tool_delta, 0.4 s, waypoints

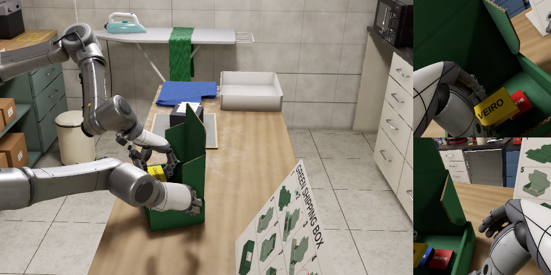R -84 666 973, -18 74 64, 98 11 15, 69, tips 12 8 134, 25 93 135, 6 93 135, -11 94 132. L -138 684 1144, -1 100 1, -96 -1 -27, 40, tips 14 -21 134, 24 -77 135, 6 -77 135, -11 -77 132. Base. Camera 792, 0 44 90, 100 -1 0

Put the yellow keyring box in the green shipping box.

R501500500500500500501t500500500i500500500m500500500r500500500 L505495502502501501485t501486498i500507498m500503499r500503499 B500500500
